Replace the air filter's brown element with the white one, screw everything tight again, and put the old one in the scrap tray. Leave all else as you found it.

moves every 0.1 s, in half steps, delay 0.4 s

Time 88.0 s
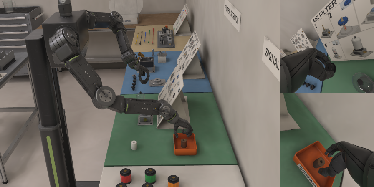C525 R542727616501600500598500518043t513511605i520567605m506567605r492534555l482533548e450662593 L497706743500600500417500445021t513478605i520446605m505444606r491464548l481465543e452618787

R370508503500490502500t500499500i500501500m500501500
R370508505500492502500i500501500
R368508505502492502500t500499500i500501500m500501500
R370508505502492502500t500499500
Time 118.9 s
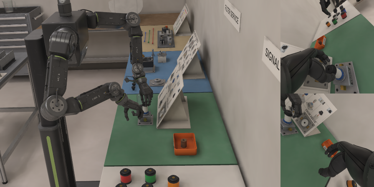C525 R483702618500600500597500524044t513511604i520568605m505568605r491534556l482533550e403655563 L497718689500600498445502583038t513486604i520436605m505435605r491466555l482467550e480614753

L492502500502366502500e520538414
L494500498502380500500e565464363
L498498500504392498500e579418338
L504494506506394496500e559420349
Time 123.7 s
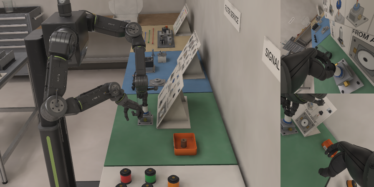C525 R482702618500600500597500524044t513511604i520568605m505568605r491534556l482533550e403656563 L497718690500600500491500400020t513477604i520445605m505445605r492464547l482465543e485621716

L498500502500600500500t501480494m500506498e492518592
L498500502498556498500t501479493i498508498
hold
Lt500480494
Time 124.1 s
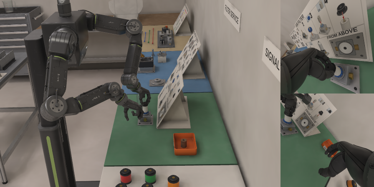C525 R482702618500600500597500524044t513511604i520568605m505568605r491534556l482533550e403656563 L497718690499600500420500440020t513477604i520445605m505445605r492464547l482465543e486617722

Lt500481494
hold
L500500502500498500500t500490497i500505499m500504499
L500500502500496500500t500499500i500501500m500501500
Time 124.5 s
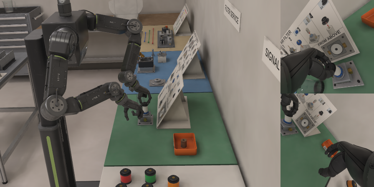C525 R482702618500600500597500524044t513511604i520568605m505568605r491534556l482533550e403655563 L496718690500600500404500471020t514477604i520444605m505445605r492464547l482465543e485620733

L500500502500490500500t500501500i500499500m500499500e496512506
L498500502500484500500t500501500i500498500m500498500
L498500502500462500500t500501500i500497500m500497500
L498500502500424500500t500502500i500497500m500497500e499518464
L498500502500388500500t500507499i500493500m500492500r500500501l500500501e504504428
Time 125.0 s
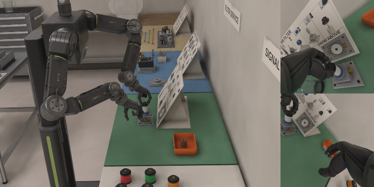C525 R482702618500600500597500524044t513511604i520568605m505568605r491534556l482533550e403655563 L497718690500600500405500470021t514478605i520444605m505444605r492464547l482465543e485620733

L498500500500368500500t499508499r500502505l500500503e506490410
L498498498500362500500t499506500m500495500r500501504l500501503e504486414
L498496498502362500500t499502500m500499500l501502505e499492432
L498496500502360500500t500499500r500502503l501502503e497500448
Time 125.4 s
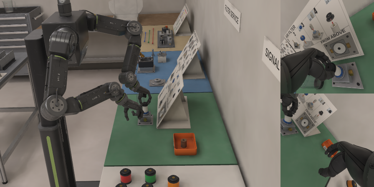C525 R482702618500600500597500524044t513511604i520568605m505568605r491534556l482533550e403655563 L497719691500600500413500451026t514480605i520441605m505442605r492464547l482465543e484623733

L498496500500360500500r500502503l500500502e495508468
L498498500500360500500t500499500l500500502e494512488
L498498500498362500500e496518506
L498498500500362500500r500499501
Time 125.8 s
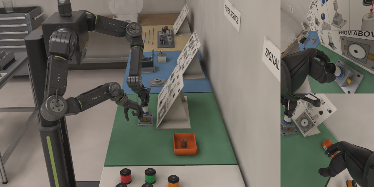C525 R483702618500600500597500524044t513511604i520568605m505568605r491534556l482533550e403656563 L497719690500600500473500404040t513488604i520436605m505435605r492465551l482466546e485622719

L498498502498360500500
L498500502498360500500r500499501
L500500504498360500500
L500500504498360502500
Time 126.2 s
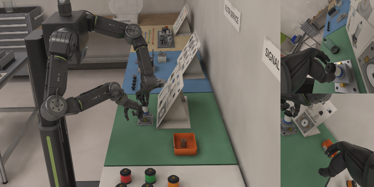C525 R483702618500600500597500524044t513511604i520568605m505568605r491534556l482533550e403655563 L497719690500600500552500415038t513486604i520436605m505435605r492467554l482467549e484623716

L500498504498360502500
L498498504498360500500
L498498504498360500500
L498498502498360500500
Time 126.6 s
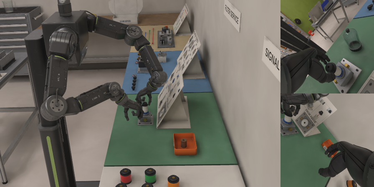C525 R483702618500600500597500524044t513511604i520568605m505568605r491534556l482533550e403655563 L496719690501600500598499480038t513486604i520436605m505435605r492466555l482467550e483627725

L498498502498360500500
L498498502498360500500
L498496500498360500500
L498496496496366500500
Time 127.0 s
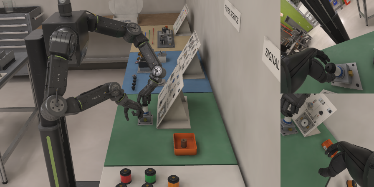C525 R483702618500600500597500524044t513511604i520568605m505568605r491534556l482533550e403655563 L497719690501600501582499557038t513486604i520435605m505435605r492466555l482467550e481627743

L498494498494376498500e527436469
L500496502496386498500e517466476
L500498508502384498500e498508502
L498500508504376500500e479552524
